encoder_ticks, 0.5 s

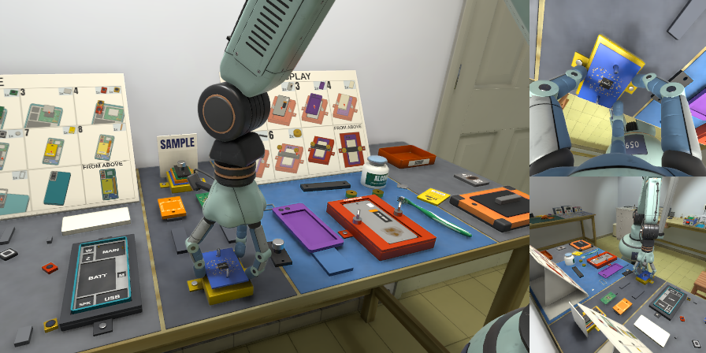R joints 9 22 119 1 30 129, 391 -71 33, 0 -1 -100, -76 -65 1, 63, tips 0 -56 147, 27 16 147, -26 16 147. Torso joints 243. Camera 210 358 393, 28 -87 -41, -95 -32 4
2153,2296,3404,2063,2387,3519,63,0,-56,147,27,16,147,-26,16,147,243

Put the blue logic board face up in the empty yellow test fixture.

2153,2297,3405,2063,2384,3519,74,0,-64,147,30,17,147,-31,19,147,243
